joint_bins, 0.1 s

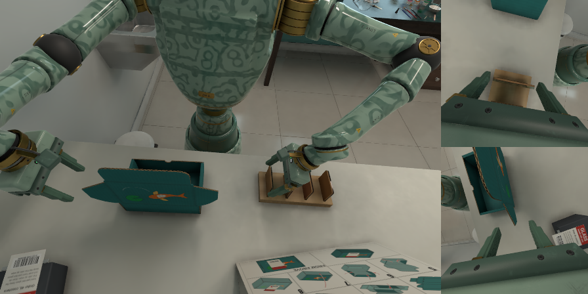R joints 84 16 -48 47 122 -140 -21, 611 -185 228, -11 21 -97, 98 18 -8, 60. L joints 99 70 -121 112 117 -50 -39, 409 272 77, 7 -47 -88, -99 -15 0, 97. Torso joints 345. Base. Camera 759 158 682, -57 -8 -82, -21 98 5

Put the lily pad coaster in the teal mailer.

128 128 128 128 128 128 128 138 128 128 128 128 129 128 128 173 128 128 128 128
